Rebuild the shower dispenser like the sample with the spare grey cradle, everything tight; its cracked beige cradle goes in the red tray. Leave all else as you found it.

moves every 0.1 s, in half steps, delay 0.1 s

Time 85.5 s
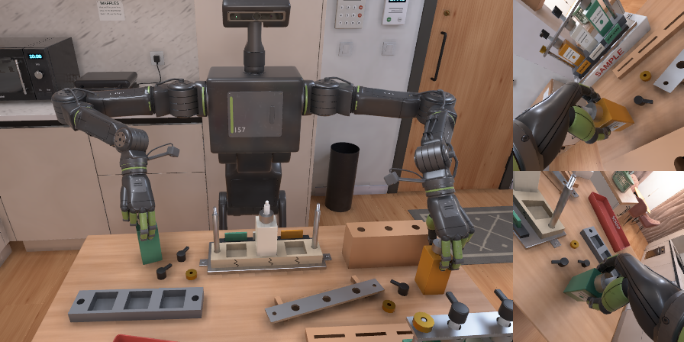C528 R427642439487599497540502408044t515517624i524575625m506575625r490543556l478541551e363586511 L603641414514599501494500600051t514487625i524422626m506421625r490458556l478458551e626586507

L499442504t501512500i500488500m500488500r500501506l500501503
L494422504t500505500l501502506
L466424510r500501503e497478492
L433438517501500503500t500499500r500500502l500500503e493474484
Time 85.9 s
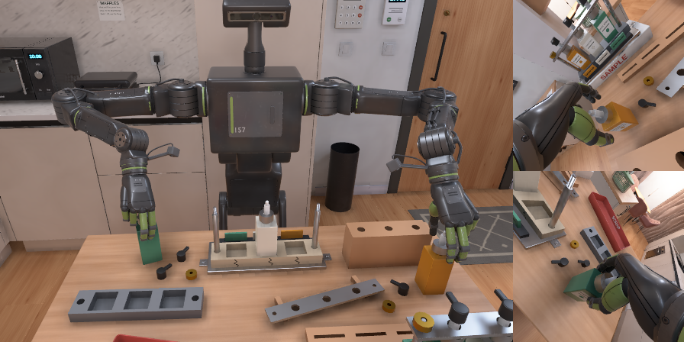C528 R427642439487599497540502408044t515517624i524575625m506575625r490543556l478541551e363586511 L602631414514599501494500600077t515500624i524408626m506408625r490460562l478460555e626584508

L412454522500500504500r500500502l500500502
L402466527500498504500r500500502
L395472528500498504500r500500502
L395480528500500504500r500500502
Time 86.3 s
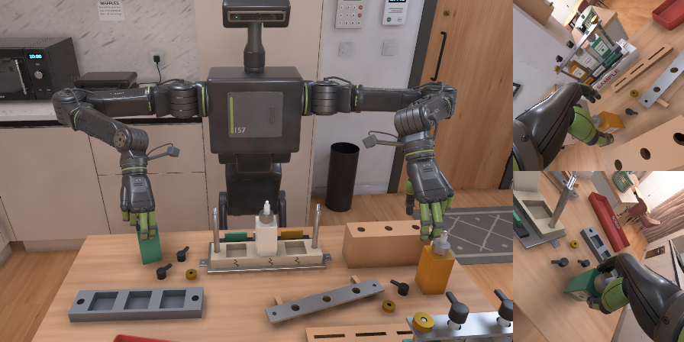C528 R427642439487599497540502408044t515517624i524575625m506575626r490543556l478541551e363586511 L582619419511599501493500600076t515499624i524408626m506408625r490460565l478461559e623579501

L393484527499500504500
L395488528499500504500e468482445
L395490528500500504500e464476443
L395492528500500506500
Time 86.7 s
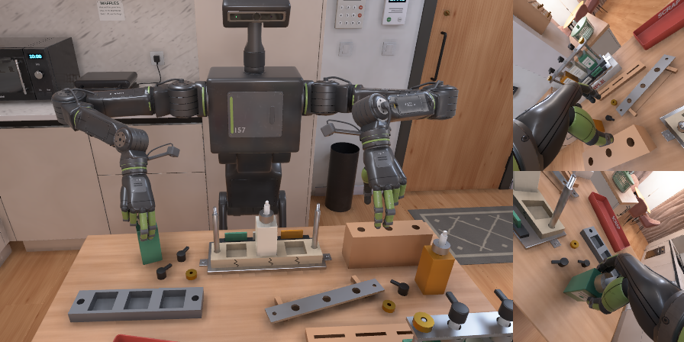C528 R427642439487599497540502408044t515517624i524575625m506575626r490543556l478541551e364586511 L558616425508600500493500600076t515499624i524408626m506408625r490460566l478461559e616575489

L395494528
L394496526500500504500
L394500526500500504500e430482432
L395502528500498504500e424480436
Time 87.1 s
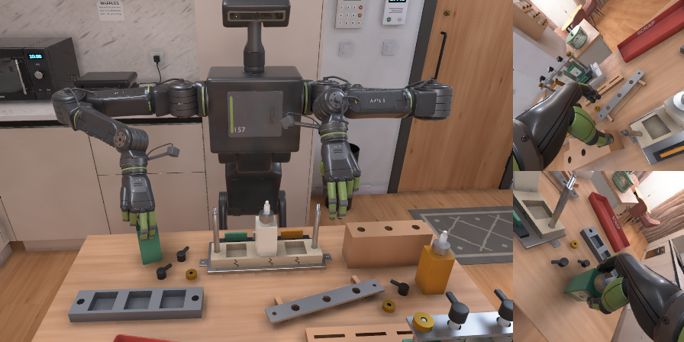C528 R427642439487599497540502408044t515517624i524575625m506575625r490543556l478541551e363586511 L535616430504600500493500600076t515499624i524408626m506408625r490460566l478461559e602571474

L395502528500498506500e416484440
L399504528e416490446
L412506524499500504500e420494456
L431506518
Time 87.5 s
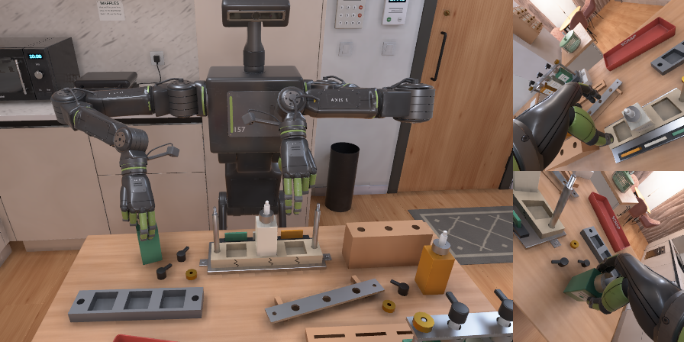C528 R427642439487599497540502408044t515517624i524575625m506575625r490543556l478541551e363586511 L512617436502600500492500600076t515499624i524408626m506408625r490460566l478461559e584568463

L463502512501500503500
hold
L504498501499500502500
hold
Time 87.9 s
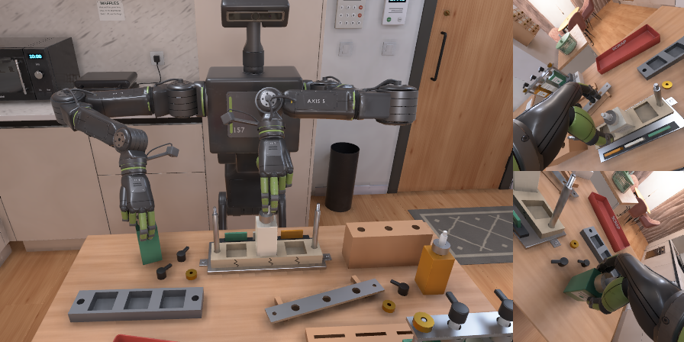C528 R427642439487599497540502408044t515517624i524575625m506575626r490543556l478541551e363586511 L504618438500600500492500600076t515499624i524408626m506408625r490460566l478461559e579568461

hold
hold
L502524501t500495500i500504500m500505500
L505550498500498500500
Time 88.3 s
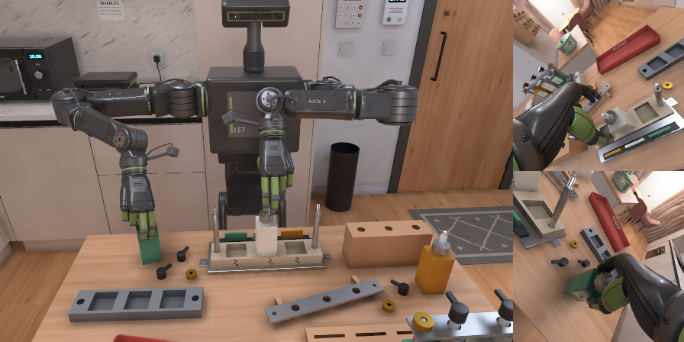C528 R427642439487599497540502408044t515517624i524575625m506575626r490543556l478541551e363586511 L505620437500600500492500600074t515498624i524409626m506408625r490460566l478461559e579569460

L504566500t500495500i500504500m500505500
L504566501t500496500i500504500m501505500
L501556503t500496500i500504500m501505500e498526495
L501542503t500496500i500505500m500505500
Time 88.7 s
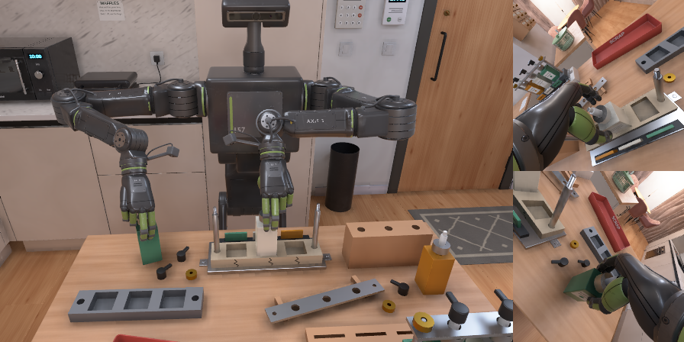C528 R427642439487599497540502408044t515517624i524575625m506575625r490543556l478541551e363586511 L505632437500600500491500600064t515493624i524414625m506415625r490460566l478461559e579576459

L501528503t500496500i500505500m500505500
L501514503t500496500i500505500m500505500
Lt500496500i500505500m500505500
L502500501t500496500i500505500m500505500
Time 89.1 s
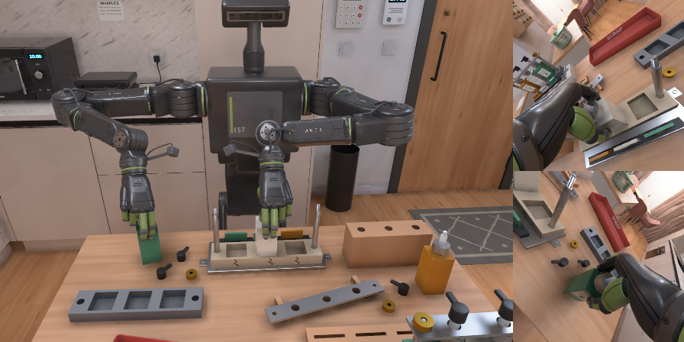C528 R427642439487599497540502408044t515517624i524575625m506575626r490543556l478541551e363586511 L505638437500600500491500600051t515488624i524420626m506422625r490460566l478461559e578579459

Lt500496500i500505500m500505500
Lt500501500i500505500m500501500
Lt499500500i500501500m500501500
Lt500491499i500503499m500504499r500500499
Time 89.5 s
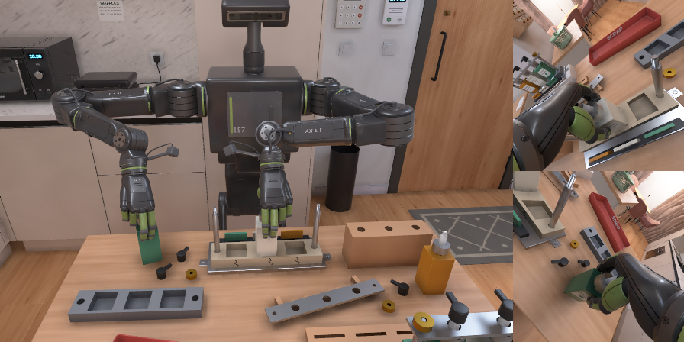C528 R427642439487599497540502408044t515517624i524575625m506575625r490543556l478541551e363586511 L505638437500600500491500600048t515487625i524424626m506424626r490460566l478461559e578580459

Lt501482498i499507499m500508498r500500497l501500498
Lt502477496i499510498m499511497
Lr500500497l501499497
Lt502478496i499512498m499513497r500500497
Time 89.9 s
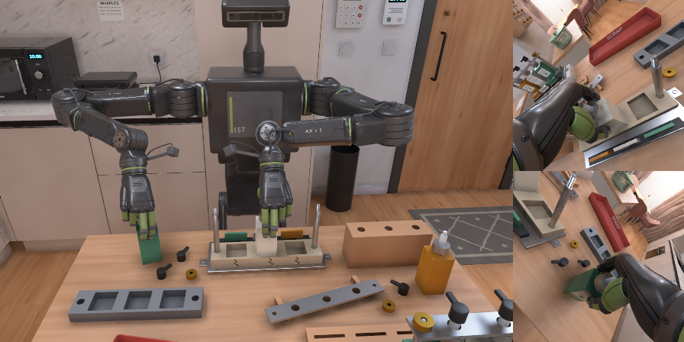C528 R427642439487599497540502408044t515517624i524575625m506575626r490543556l478541551e363586511 L505638437500600500491500600044t515484624i524425625m506425625r490460563l479460557e578580459

Lr500500497l500500498
Lr500500497l500500498
L501494503r500500497l500500498
L503480503
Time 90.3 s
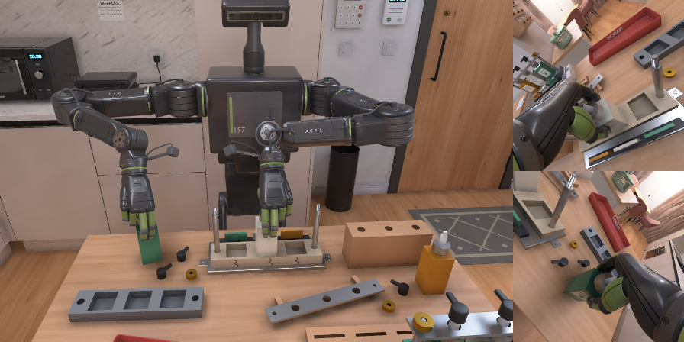C528 R427642439487599497540502408044t515517624i524575625m506575625r490543556l478541551e363586511 L505638437501600500491500600044t515484625i523426625m506426626r490460560l479460554e578579459

L501462503t501477495r500499498l500499498
L501448503
L502442501
L502462501m500511496r500499499l500499498
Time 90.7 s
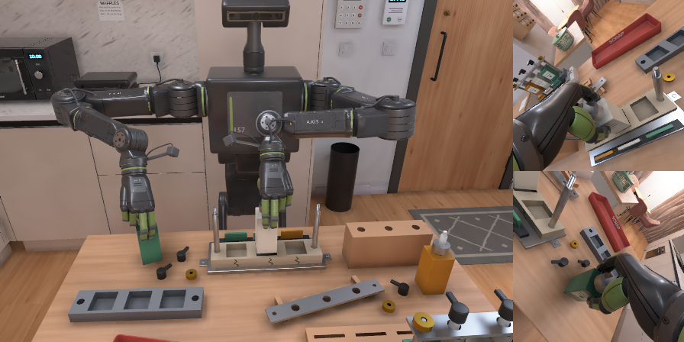C528 R427642439487599497540502408044t515517624i524575625m506575626r490543556l478541551e363586511 L505629437500600500491500600043t515484624i523426625m506426626r490459558l478459552e579575459

L502484501
hold
Lr499499499
R501502503t501517497i499492499m500493498 L507498498
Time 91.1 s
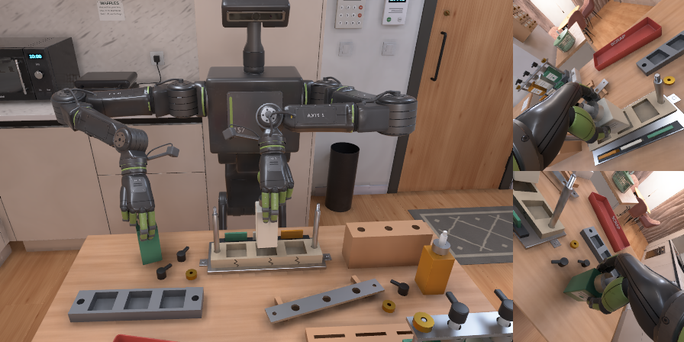C528 R427642439487599497540502408044t515517624i524575625m506575625r490543556l478541551e363586511 L505627437500600500491500600043t515484624i523426625m506426625r490458557l478458551e579574460

R501500503t500506500i500497500m500497500 L532498482500506500500
Rt500499500i500501500m500501500 L561500464500514500500e575504533
R502498501t500497500i500503500m500503500 L583502451501518503500e593510549
R501494503t500496500i500505500m500505500 L592502443501520503500e590514556
